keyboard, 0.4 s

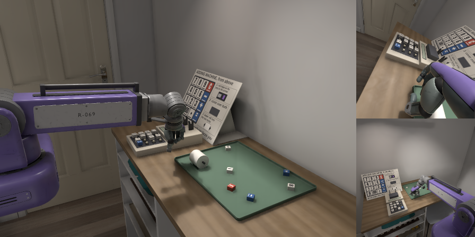R -52 487 989, -7 99 -9, 1 9 100, 15, tips 17 24 104, 17 72 106, 6 36 87, -8 31 78, -18 32 70. Base. Camera 558, -1 34 94, 100 4 0

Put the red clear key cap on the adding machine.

> d80 s72 i2 e17 l4 x1
